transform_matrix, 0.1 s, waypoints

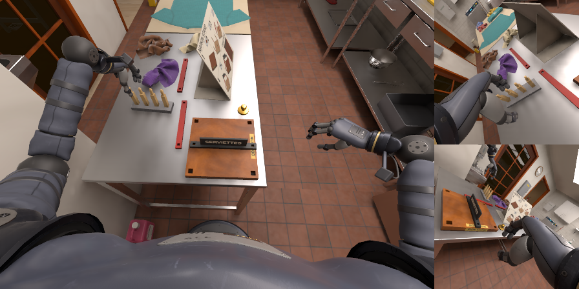R 449 -298 173, 25 33 -91, 55 73 42, 34, tips 15 22 125, 24 71 126, 6 72 125, -10 40 66, -21 39 60. L 609 364 213, 0 -1 -100, -100 1 0, 59, tips 15 -9 124, 24 -82 125, 6 -84 125, -10 -40 67, -21 -39 60. Base. Head 5 60. Camera 117 6 675, 50 4 -87, 9 -100 0
right matrix: -0.799 0.545 0.255 0.449 0.602 0.726 0.333 -0.298 -0.003 0.419 -0.908 0.173; gripper: 0.034; thumb: 0.015 0.022 0.125; index: 0.024 0.071 0.126; middle: 0.006 0.072 0.125; ring: -0.010 0.040 0.066; little: -0.021 0.039 0.060
left matrix: -0.014 -1.000 -0.005 0.609 -1.000 0.014 -0.009 0.364 0.009 0.004 -1.000 0.213; gripper: 0.059; thumb: 0.015 -0.009 0.124; index: 0.024 -0.082 0.125; middle: 0.006 -0.084 0.125; ring: -0.010 -0.040 0.067; little: -0.021 -0.039 0.060
base: 0.000 0.000 0.000
head: 0.087 1.047

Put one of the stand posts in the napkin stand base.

right matrix: -0.800 0.542 0.259 0.450 0.600 0.732 0.322 -0.298 -0.015 0.412 -0.911 0.173; gripper: 0.035; thumb: 0.015 0.022 0.124; index: 0.024 0.072 0.125; ring: -0.010 0.040 0.065
left matrix: -0.006 -1.000 0.003 0.626 -1.000 0.006 -0.004 0.382 0.004 -0.003 -1.000 0.203; gripper: 0.055; thumb: 0.015 -0.011 0.124; index: 0.023 -0.079 0.125
base: 0.000 0.000 0.001
head: 0.104 1.040
